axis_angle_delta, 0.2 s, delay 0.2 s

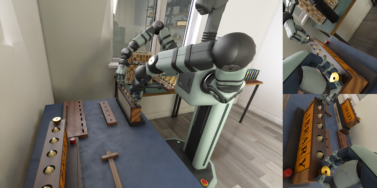R 453 -208 132, 0 0 -100, 47 88 0, 14, tips 13 25 104, 21 52 105, 5 53 105, -9 36 47. L 408 64 133, 0 0 -100, -4 100 0, 15, tips 14 -25 104, 20 -51 105, 5 -52 105, -8 -37 46. Base. Camera 562 669 463, -25 -88 -41, -97 23 10

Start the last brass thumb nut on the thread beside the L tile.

right position: 0.1 0.0 -0.1; rotation: 0.00 0.00 -1.00 46.8; gripper: 0.0; thumb: 0.3 1.9 -0.6; index: -0.2 -1.2 -0.4; middle: 0.0 -0.8 -0.3; ring: 0.0 0.0 0.0
left position: 0.0 0.1 -0.1; rotation: 0.00 -0.01 -1.00 46.9; gripper: 0.0; thumb: 0.1 -2.0 -0.7; index: -0.1 0.9 -0.3; middle: 0.0 0.9 -0.4; ring: 0.0 0.0 0.0
base: 0.0 0.0 0.0
